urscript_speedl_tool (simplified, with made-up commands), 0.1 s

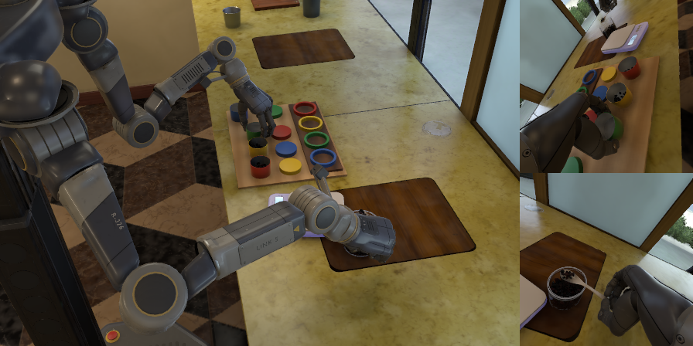R 181 809 734, 5 97 26, 99 -7 8, 0, tips 18 35 106, 19 54 108, 5 34 95, -10 42 59, -22 40 53. L -53 854 1226, 0 100 0, -79 0 61, 46, tips 15 -15 124, 24 -76 125, 6 -77 125, -10 -40 64, -22 -39 58. Base. Camera 887, -3 63 77, 100 5 0

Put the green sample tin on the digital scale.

right: speedl(in_tool([0.000, 0.000, 0.000, 0.00, 0.00, 0.00]), a=5)
right: rq_move(255)
right: set_thumb([0.000, 0.000, 0.000])
right: set_index([0.000, 0.000, 0.000])
right: set_middle([0.000, 0.000, 0.000])
right: set_ring([0.000, 0.000, 0.000])
right: set_little([0.000, 0.000, 0.000])
left: speedl(in_tool([0.002, 0.000, -0.027, 0.00, 0.00, 0.00]), a=5)
left: rq_move(172)
left: set_thumb([0.000, 0.000, 0.000])
left: set_index([0.000, 0.000, 0.000])
left: set_middle([0.000, 0.000, 0.000])
left: set_ring([0.000, 0.000, -0.016])
left: set_little([0.005, -0.009, -0.011])
set_base([0.000, 0.000, 0.00])
